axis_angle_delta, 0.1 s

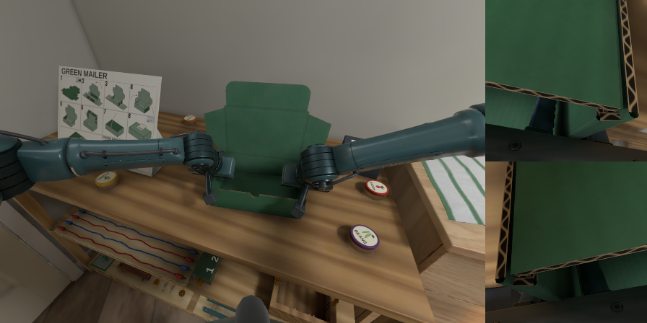R 522 -141 25, 57 -7 -82, 15 99 2, 24. L 558 86 27, 58 -9 -81, 15 99 0, 19. Base. Head 2 38. Camera 114 3 422, 79 3 -61, 4 -100 0

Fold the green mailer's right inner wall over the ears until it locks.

right position: 0.2 -0.2 0.8; rotation: -1.00 -0.04 0.00 0.5; gripper: 3.0
left position: 0.2 0.1 0.6; rotation: 0.02 -0.99 -0.16 0.4; gripper: 3.0
base: 0.0 0.0 0.0
head: 0.1 0.0
